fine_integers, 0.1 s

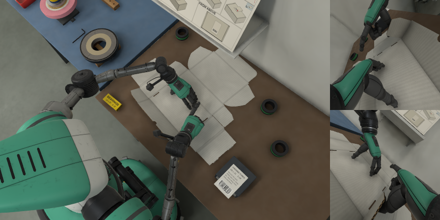R 501 -60 56, 30 8 -95, 91 27 31, 57, tips 16 20 107, 26 140 100, 6 44 74, -10 40 66, -21 39 60. L 562 72 15, 2 -2 -100, -7 100 -2, 96, tips 16 12 123, 21 -106 124, 1 -109 125, -13 -107 122, -28 -104 102. Base. Camera 235 -327 1183, 19 33 -92, 71 -70 -11
50082,-5969,5594,17447,23464,3711,5661,1587,2039,10666,2598,14019,10013,603,4380,7410,-1004,4016,6629,-2130,3932,5957,56170,7202,1498,-1029,31173,-250,9600,1607,1208,12312,2104,-10574,12420,105,-10871,12462,-1260,-10678,12159,-2811,-10440,10220,0,0,0

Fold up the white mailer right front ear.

51653,-6004,3759,17531,23388,3718,5594,1599,2054,10655,2595,14020,10011,650,4371,7420,-1005,4009,6584,-2133,3872,5930,55748,7353,308,-885,31372,370,9600,1648,1141,12343,2107,-10568,12423,705,-10271,12662,-1251,-10688,12155,-2812,-10440,10220,-27,-3,0
